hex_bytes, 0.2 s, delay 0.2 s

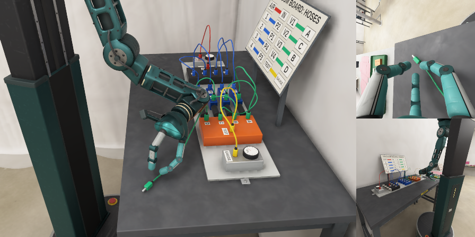R -63 597 680, -40 69 -60, 38 72 58, 24, tips 0 -20 152, 17 10 152, -18 10 153. Base. Camera 647, 0 54 84, 100 0 0

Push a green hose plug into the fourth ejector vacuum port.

8017FF8DC800800800D6A800800800800800800800800800800800800
